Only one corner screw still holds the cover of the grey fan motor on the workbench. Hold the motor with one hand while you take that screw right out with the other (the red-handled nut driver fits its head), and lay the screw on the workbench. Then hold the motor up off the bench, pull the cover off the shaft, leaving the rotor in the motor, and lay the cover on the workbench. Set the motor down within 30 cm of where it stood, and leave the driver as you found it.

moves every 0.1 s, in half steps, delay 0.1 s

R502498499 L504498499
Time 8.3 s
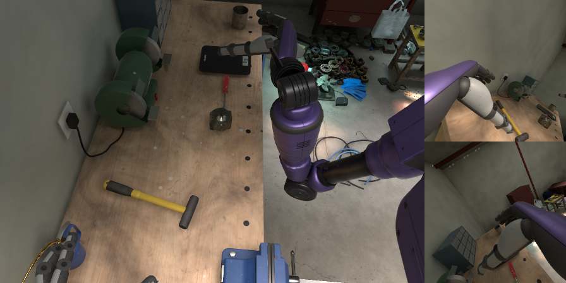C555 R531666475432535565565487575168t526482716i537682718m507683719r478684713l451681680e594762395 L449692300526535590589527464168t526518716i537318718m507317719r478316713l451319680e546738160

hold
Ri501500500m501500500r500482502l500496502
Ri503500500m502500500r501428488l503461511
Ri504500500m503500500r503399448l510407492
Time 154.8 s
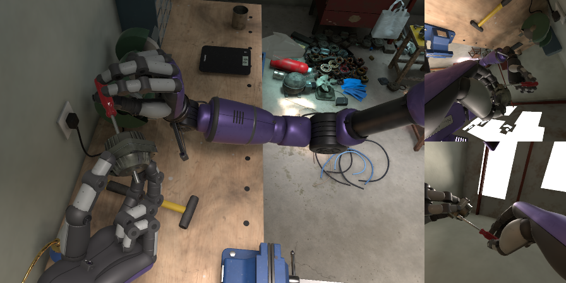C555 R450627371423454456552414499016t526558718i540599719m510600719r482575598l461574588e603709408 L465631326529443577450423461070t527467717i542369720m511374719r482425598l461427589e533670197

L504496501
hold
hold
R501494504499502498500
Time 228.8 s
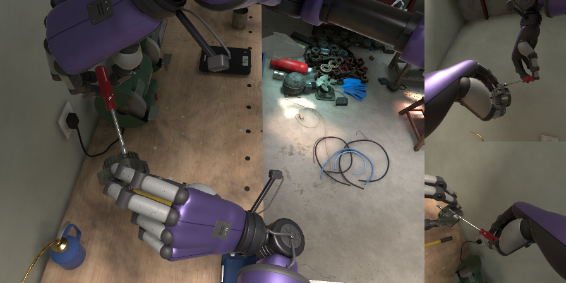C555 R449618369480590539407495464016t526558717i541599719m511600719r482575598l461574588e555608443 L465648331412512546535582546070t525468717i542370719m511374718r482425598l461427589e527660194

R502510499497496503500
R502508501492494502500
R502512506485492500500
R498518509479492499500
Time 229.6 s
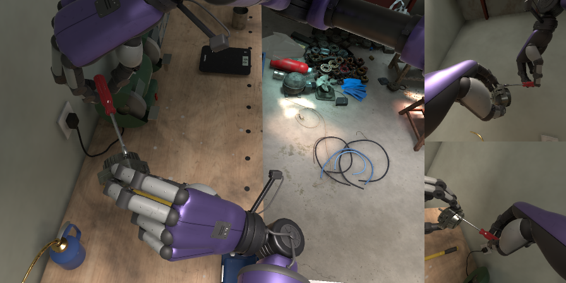C555 R447625371475595519411485457016t526558717i541599719m511600719r482575598l461574588e564617452 L464649331412512547535582546070t525468717i542370719m511374718r482425598l461427589e527660194

R512500497492496517500 L509488504510508477500
R514500498490494523500 L512486507517512462500e505510486
R515502502487492528500 L516482506520514451500e504508482
R516502504485490531500 L516478506523516446500e506510482
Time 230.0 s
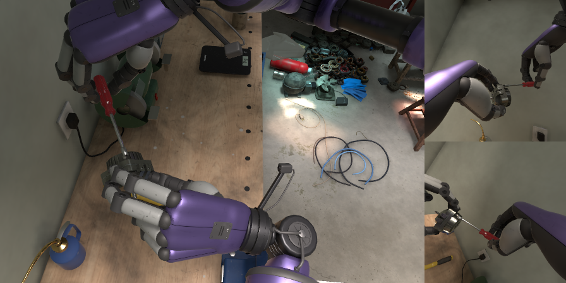C555 R447625371458590510417467455016t526558717i541599719m511600719r482575598l461574588e576626461 L467648331422528556559563551070t525468717i541370719m510374718r482425598l461427589e528663191

R515504502485488531500 L516478504523516446500e506510482
R515506500483490531500 L513478501524516448500e506510482
R513508501483490531500 L511478501524516450500e506508482
R513506503483490531500 L511476501524516450500e504508482
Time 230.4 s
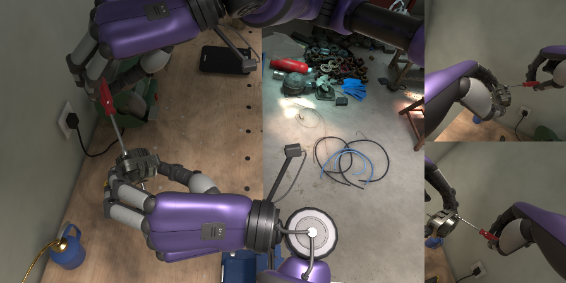C555 R448625371438578498431444454016t525558717i541599719m511600719r482575598l461574588e594636470 L470647332445545570583524550070t525468717i541370719m510374718r482425598l461427589e530665188

R513506503483490529500 L511474501524516450500e504506484
R513508503485490529500e553550507 L508474498524518448500e504506484
R509508502485490531500e546548502 L503474497524518448500e503506487
R509512502485492531500e538552494 L501476496524516450500e503506489
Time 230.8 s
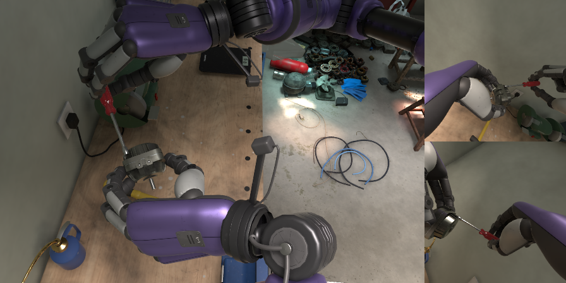C555 R448624371422561485450425457016t525558717i541599719m511600719r482575598l461574588e610644474 L473643332474548584590480540070t525468717i542370719m510374718r482425598l461427589e531667186

R509512502485492529500e526566483 L499476496525516452500e504506493
R509510502487492528500e518582468 L499476496523516453500e503504495
R508512500486492526500e509596454 L498480494523516455500e490484478
R508512498487492528500 L497480495523516455500e477456450
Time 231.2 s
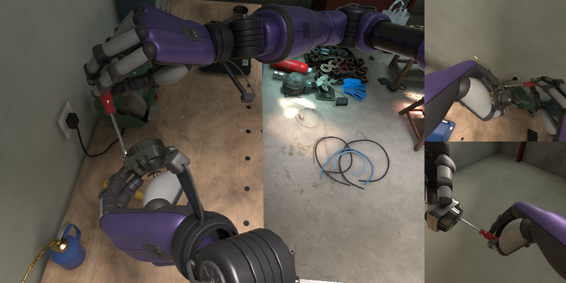C555 R449625372413543476468413461016t525558717i541599719m511600719r482575598l461574588e618655472 L474640332498540592580446525070t525468717i542370719m510374718r482425598l461427589e531668185

R506514498487492528500 L494482491524516450500e472440433
R504514499485492531500t508545482 L489478490525516448500e482456455
R504514499485492529500 L487478489525518448500e496488493
R504514499485492529500 L490482492526520450500e496494501
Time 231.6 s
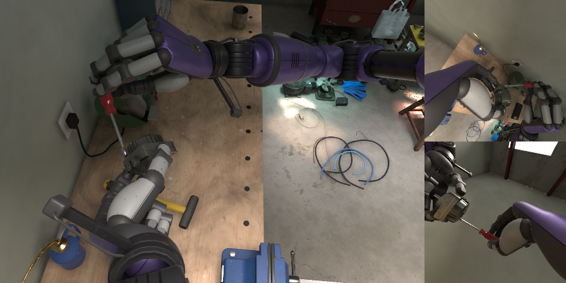C555 R449626372408517465494405470016t526558717i541599719m511600719r482575598l461574588e624684454 L473636330522517596550413504070t525468717i541370719m510374718r482425598l461427589e527659174

R504512499483492531500 L488486495528518449500e496494507
R501512498483492531500 L486488493528516449500
R499510496485492529500 L488490493525516448500
R499510496485490529500 L489492497525516448500
